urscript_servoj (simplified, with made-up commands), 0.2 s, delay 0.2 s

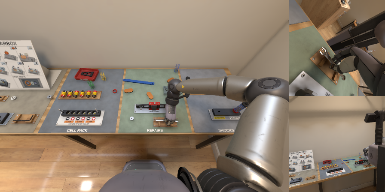R joints 106 41 46 103 132 75 38, 358 -129 32, 1 14 -99, -100 3 0, 7, tips 13 29 105, 20 49 105, 5 48 105, -8 35 50. Torso joints 779. Base. Head 0 56. Camera 122 -2 618, 56 0 -83, 0 -100 0
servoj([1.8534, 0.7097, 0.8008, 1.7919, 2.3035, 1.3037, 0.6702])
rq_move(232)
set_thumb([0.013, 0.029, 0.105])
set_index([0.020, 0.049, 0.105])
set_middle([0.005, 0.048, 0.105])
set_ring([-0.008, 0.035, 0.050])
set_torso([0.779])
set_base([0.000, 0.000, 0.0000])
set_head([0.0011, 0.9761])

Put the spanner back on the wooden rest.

servoj([1.8210, 0.7041, 0.8000, 1.7648, 2.3096, 1.2915, 0.6513])
rq_move(255)
set_thumb([0.013, 0.036, 0.103])
set_index([0.020, 0.046, 0.104])
set_middle([0.005, 0.045, 0.104])
set_base([0.000, 0.000, -0.0001])
set_head([-0.0004, 0.9737])
